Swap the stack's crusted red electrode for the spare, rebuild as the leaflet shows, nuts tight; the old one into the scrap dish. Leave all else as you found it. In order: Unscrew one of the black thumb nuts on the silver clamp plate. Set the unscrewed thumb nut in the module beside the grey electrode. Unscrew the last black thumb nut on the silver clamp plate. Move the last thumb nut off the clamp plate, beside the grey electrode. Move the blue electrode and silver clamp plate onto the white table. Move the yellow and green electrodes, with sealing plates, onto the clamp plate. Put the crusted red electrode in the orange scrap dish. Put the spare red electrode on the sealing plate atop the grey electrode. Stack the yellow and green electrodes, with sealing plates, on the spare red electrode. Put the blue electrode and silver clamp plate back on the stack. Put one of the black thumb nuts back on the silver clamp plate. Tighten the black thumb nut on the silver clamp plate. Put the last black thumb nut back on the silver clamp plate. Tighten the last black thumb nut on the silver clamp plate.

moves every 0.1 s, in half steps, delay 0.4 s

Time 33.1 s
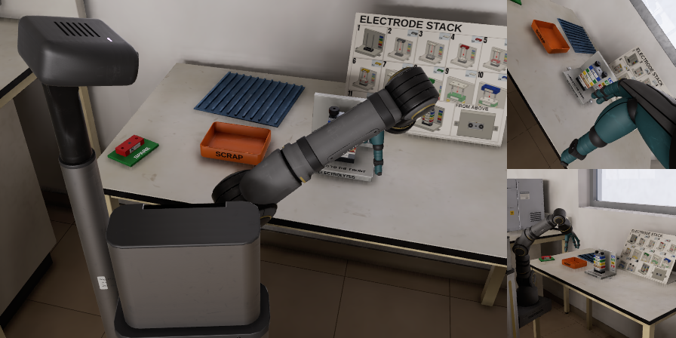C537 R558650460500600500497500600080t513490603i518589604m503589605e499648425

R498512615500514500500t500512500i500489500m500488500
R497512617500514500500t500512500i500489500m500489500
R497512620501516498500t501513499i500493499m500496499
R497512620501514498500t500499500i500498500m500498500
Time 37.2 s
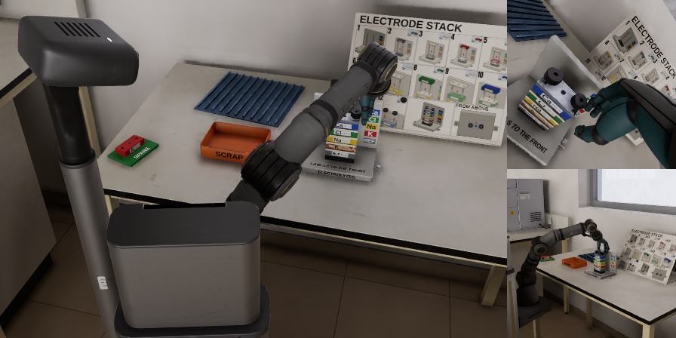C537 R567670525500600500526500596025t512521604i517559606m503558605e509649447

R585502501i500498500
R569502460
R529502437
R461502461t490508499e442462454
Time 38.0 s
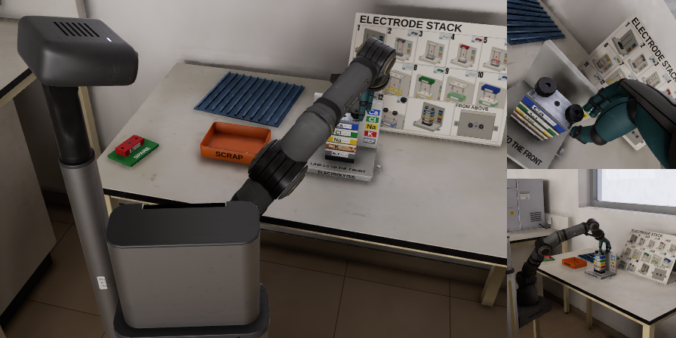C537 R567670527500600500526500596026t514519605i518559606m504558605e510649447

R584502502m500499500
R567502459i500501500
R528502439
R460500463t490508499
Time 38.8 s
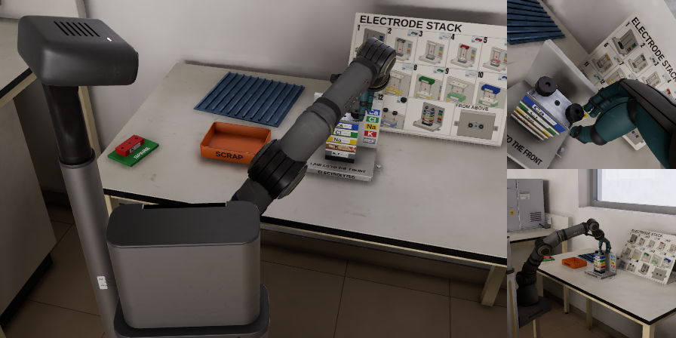C537 R567670527500600500527500596026t514519605i518558605m504558606e510649447

R584502502i500499500m500498499
R566502461e530518502
R528502439t492504500e485488465
R460500463t492508499e442462457
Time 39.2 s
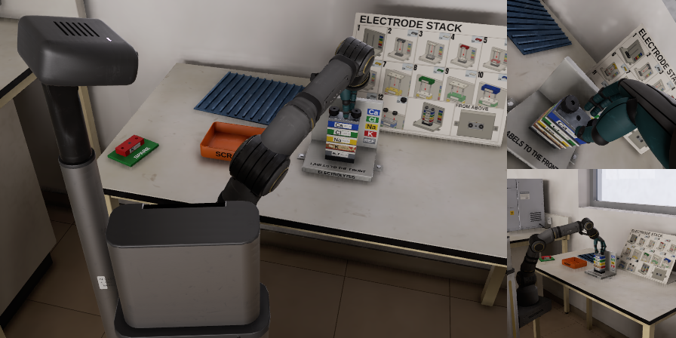C537 R559669533500600500526500596025t512521604i518558605m504559606e510649451

R416498502t498503499
R426500544t500501500
R465502561i501488499
R540500537i500496500m501493499
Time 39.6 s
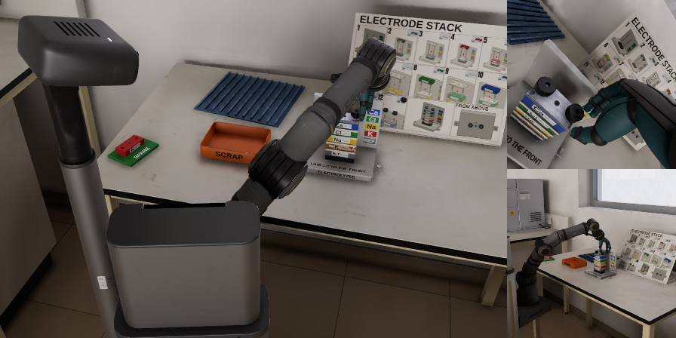C537 R567670527500600500526500596026t514519605i518558605m503558605e510649447

R584502502i500499500m500498500
R568502462i500501500
R528502439m500501500
R460500463t491508499
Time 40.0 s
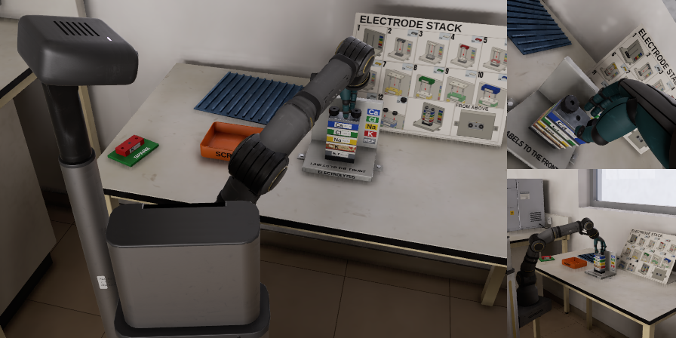C537 R559669533500600500526500596025t513521605i518558605m503559605e509649451

R414498501t497502499e423458474
R426500544t499501500e460480509
R467502562i501488499e512508535
R540500537i500496499m501493498e556534542
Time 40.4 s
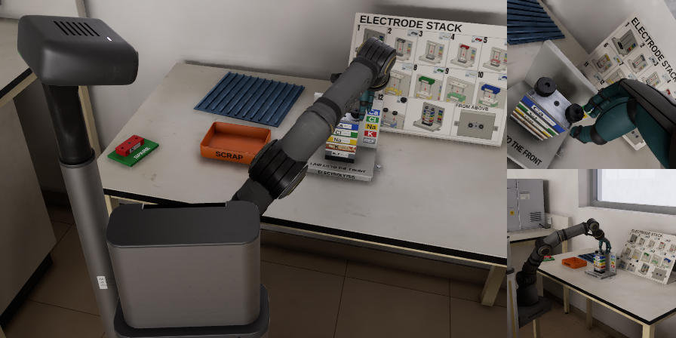C537 R567670527500600500526500596026t514519605i518558605m503558605e511649447

R584502502t501500500i500499500m500498500e567542537
R569502460m500499500
R529502440
R460500463t490508499
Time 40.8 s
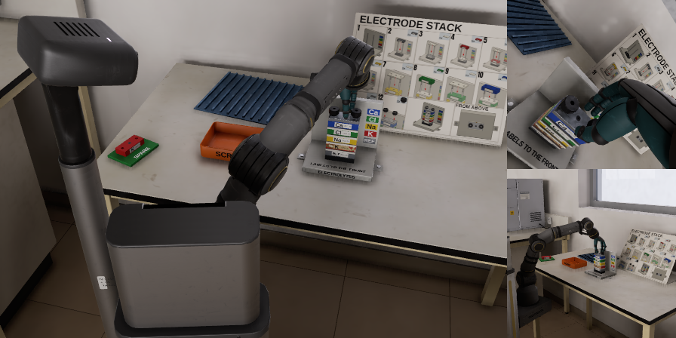C537 R558669533500600500526500596025t512521605i517558605m503559605e509649451

R414498501t497502499
R426500544t499500500
R468502560i501488499
R540500537t501500500i501496499m502492498
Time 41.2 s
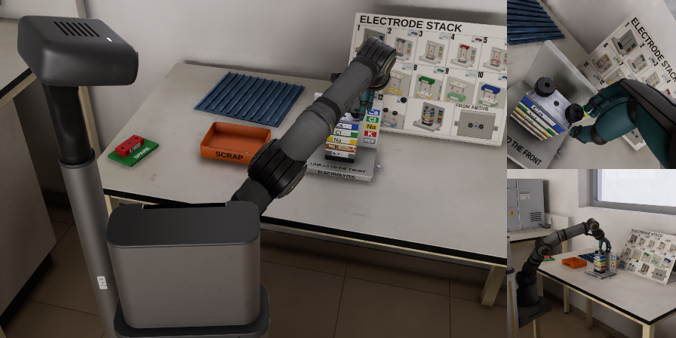C537 R568669527500600500526500596026t514519605i517558605m503558605e510649448

R584502502t501500500i500499500m501498500
R566502461i500501500
R528502439i500501500m500501500
R460500463t492508499e443462456
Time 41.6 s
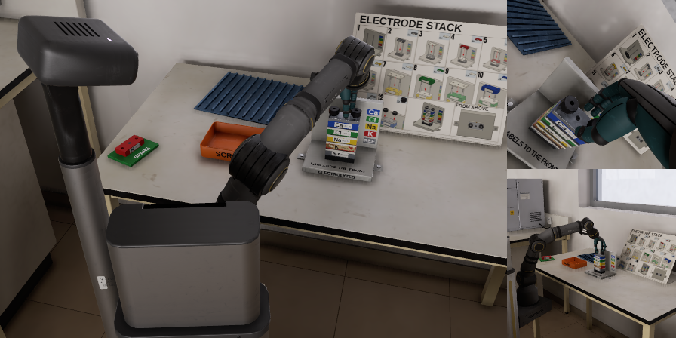C537 R559669533500600500526500596025t512520605i517558605m503559605e510649451

R414498501t498503500e423456474
R426500544e460478509
R465500561t501500500i501488499
R539500539i500496500m501493499
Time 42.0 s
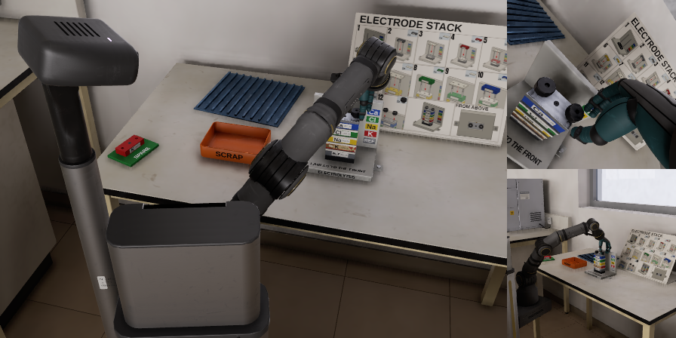C537 R567669527500600500526500596026t514519605i517558605m504558605e511649447

R584502502i500499500m500498500
R569504460
R536504437
R505502450t490507499
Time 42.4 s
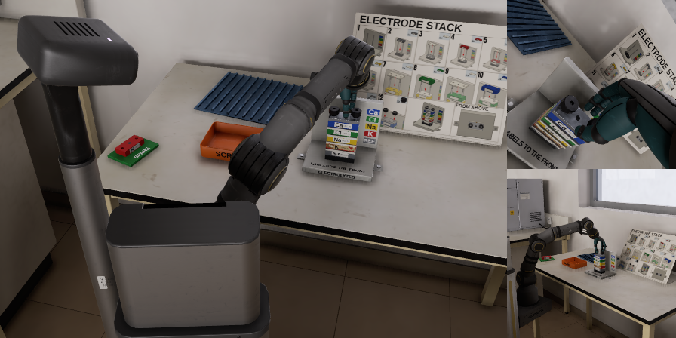C537 R558669533500600500526500596025t513521605i517558605m504559605e509649451

Rt497502499
hold
Rt501500500
hold
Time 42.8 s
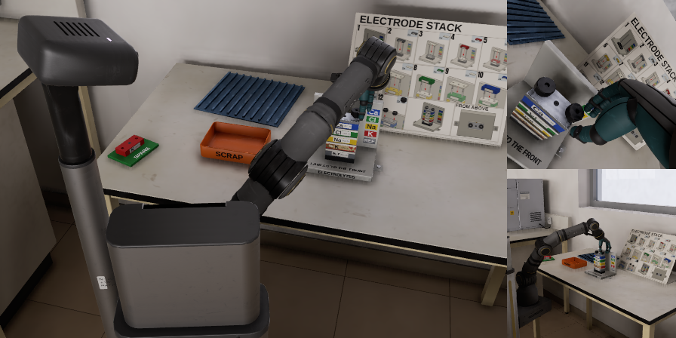C537 R568669527500600500526500596026t514519605i517558605m504558605e512650448

R492500504
R455498512
R420498527
R425498552
R460498567i505488499
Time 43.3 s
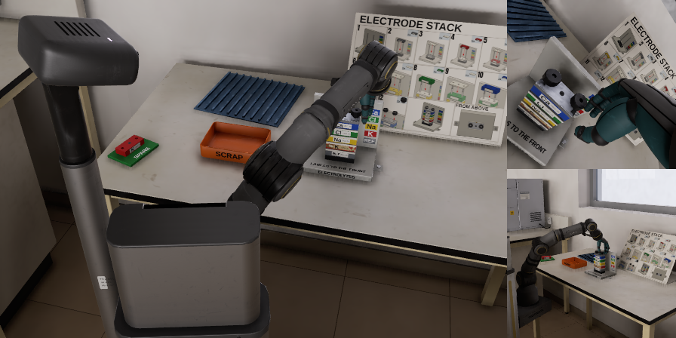C537 R568669525500600500526500596025t513521604i517558605m504558605e512650447

R534498538m502492498
R585502501i500499500m500498499
R569504460
R528504439e485488465
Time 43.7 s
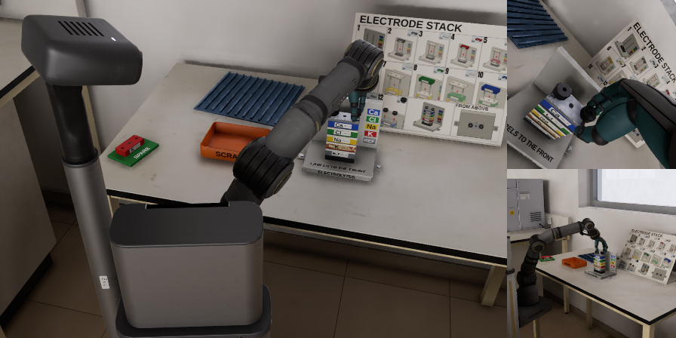C537 R558669531501600500527500596027t513521604i517560606m503561606e507648449

R460500463t490508499e440462456
R414498501t497502500e422456472
R426502544t499501500
R468502560t501500500i501489499
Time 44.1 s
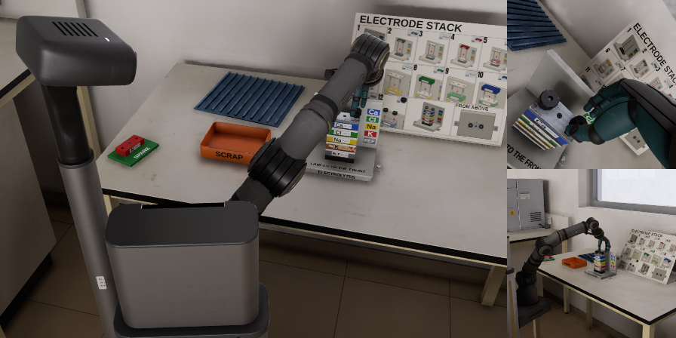C537 R568669530500600500526500596028t517517605i518558605m503558605e514651450

R541500539t501500500i500496499m501494499
R584502505i500499500
R568504476i500501500m501500500
R530506467
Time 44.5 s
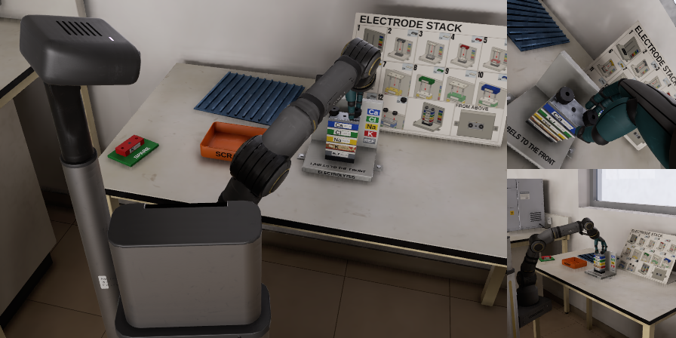C537 R558669531501600500527500596027t512521605i517559606m503561605e506647449

R484504484t492509499m500501500
R461500497t498503499
R468500504t500501500
R485500504
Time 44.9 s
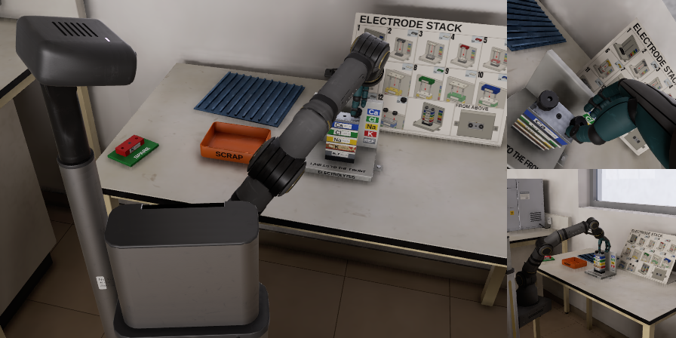C537 R568669531500600500526500596029t516516605i517558605m504558605e515652452

Rt501499500
Rt500503500i500497500m500498500
Rt500505500i500495500m500495500
hold
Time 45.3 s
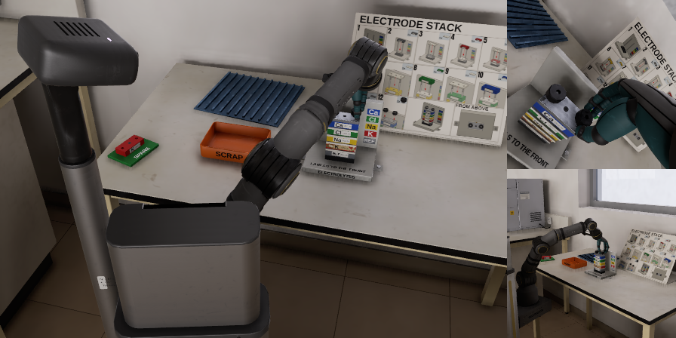C537 R563670530500600500526500596024t512521604i517558605m504558605e510649449

Rt500499500i501500500m500495500
Rt500504499i500498499m500500499
Rt501510497i500495498m500499499
Rt501514496i499492498m500498499
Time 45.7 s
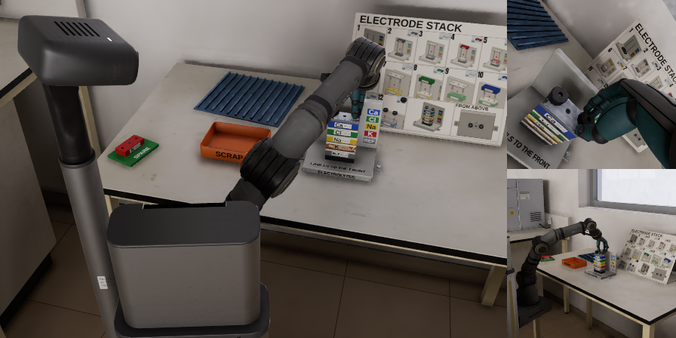C537 R563669530500600500526500596020t513523605i518555606m503556605e510649449

Rt501512497m500497499
Rm500496499
Rt501511497i500492498
hold
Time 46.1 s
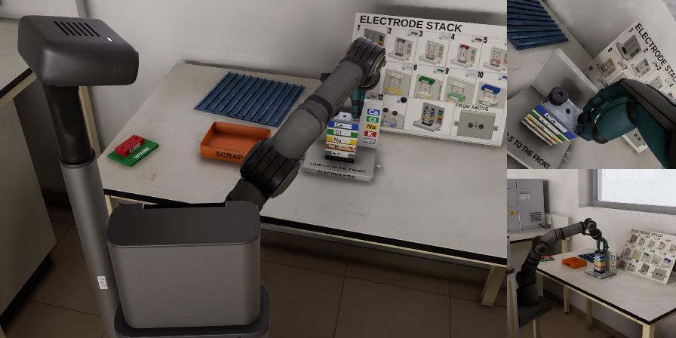C537 R563670530500600500526500596019t513524604i518555605m503556605e510649449

Rt501512497
hold
Rm500496498
hold
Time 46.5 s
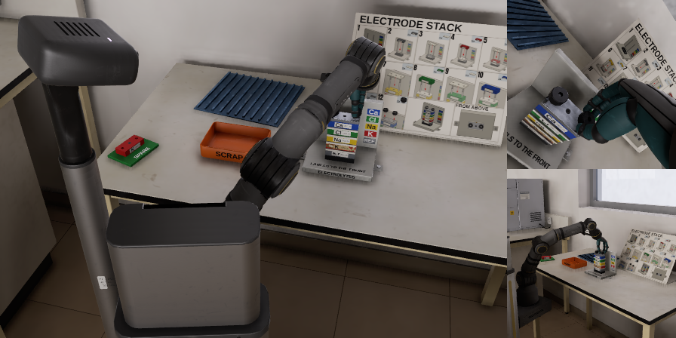C537 R563669530500600500526500596018t513524604i518554605m503556605e510649449

R499498502500492500500
R500494500500486500500
R502486501500482500500
R501478498500486500500
R506470492500494500500
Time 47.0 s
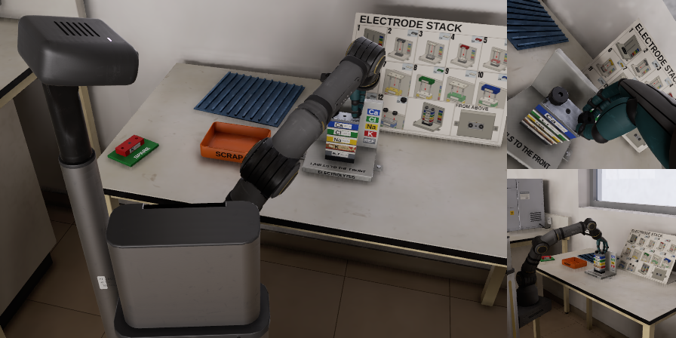C537 R563669530500600500525500597018t513524604i518554605m503556605e511649449

R513466478500502500500
R529480455500512500500t500510497i499493498m501497499
R539504437500518500500t500508497i499494498
R532536447500516500500e476484461
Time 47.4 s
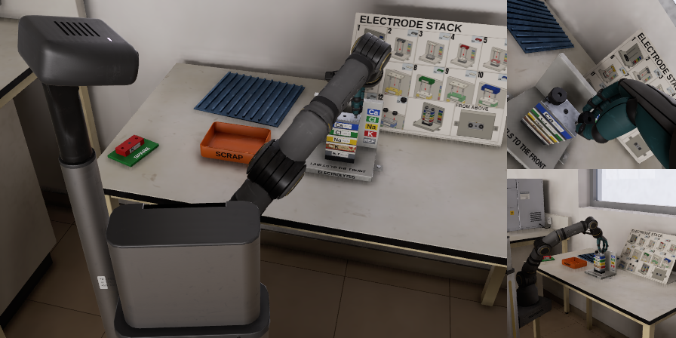C537 R563666529500600500517500599018t513524604i518554605m503556605e514651451

R515558471t501509498
R503572492i500495499
R500578500
R499578502
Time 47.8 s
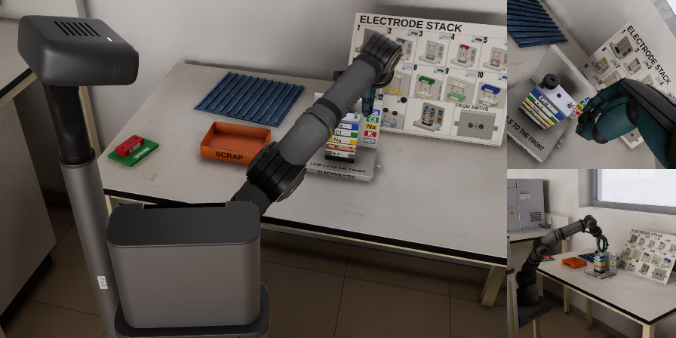C537 R569666520500600500525499597018t512524604i518554605m504556605e512650446

R499578502t501511497i500493498
R499578502t502512497i499492498m500496499
R499576502t502513496i499492497
R500572500
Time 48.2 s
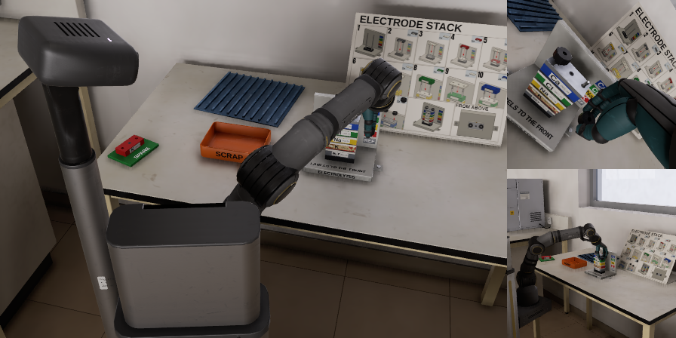C537 R569679519500600500526500597018t512524604i518554605m504556605e509649442

R500566500
R500552500
R501536503t501509498i500494499m500497499
Rt500503500i500498500m500499500
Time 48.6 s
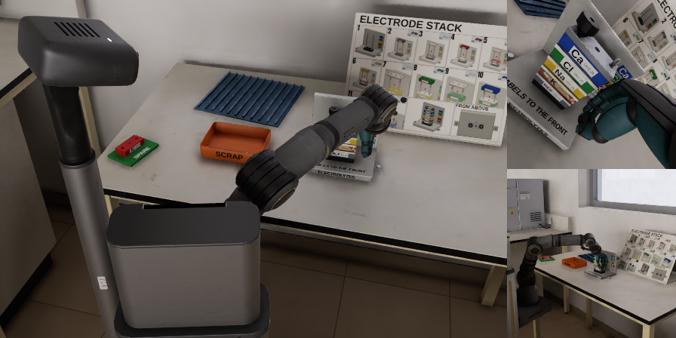C537 R569693519500600500526500597018t512525604i518554605m504556605e509649439

Rt500499500i500501500m500501500
R499500502t500499500
Rt500499500i500502500m500502500
Rt500498500i500502500m500503500
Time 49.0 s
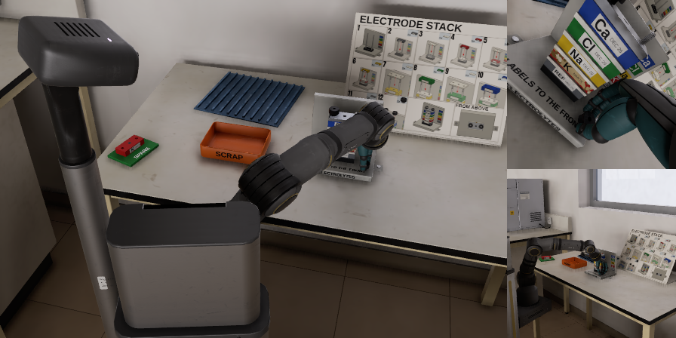C537 R569701519500600500526500597019t512524604i518555605m504556605e510650438

Rt500494500i500506500m500506500
Rt500493500i500506500
Ri500505500
hold
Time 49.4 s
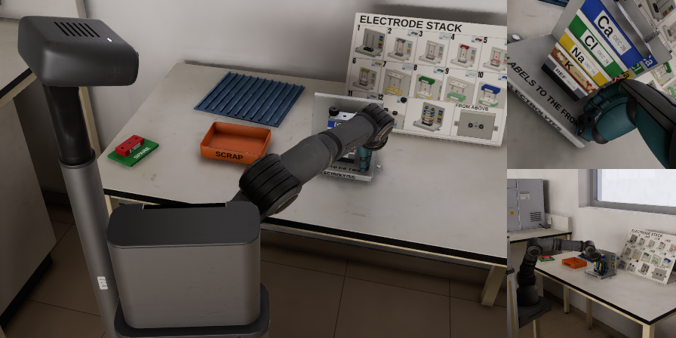C537 R569701519500600500526500597023t512522605i518557605m503558605e510650438

hold
Ri500501500
hold
hold
